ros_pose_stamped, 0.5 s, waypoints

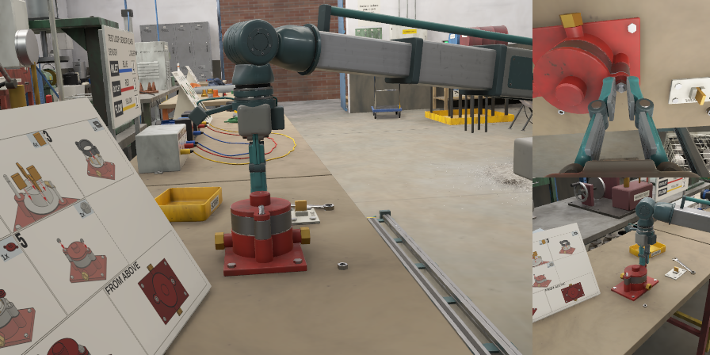R 789 301 99, 0 0 -100, -8 -100 0, 13. Base. Camera 829 1253 302, -5 -98 -20, -100 7 -5
pose: {position: {x: 0.7886, y: 0.3013, z: 0.0994}, orientation: {x: 0.999, y: -0.038, z: 0.000, w: 0.001}}
gripper: {position: 0.0126}
base: {forward: 0.0000, left: 0.0000, turn_left: 0.000}

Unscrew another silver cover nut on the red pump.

pose: {position: {x: 0.7897, y: 0.3001, z: 0.0998}, orientation: {x: 1.000, y: -0.005, z: 0.000, w: 0.001}}
gripper: {position: 0.0276}
base: {forward: 0.0000, left: -0.0001, turn_left: 0.000}
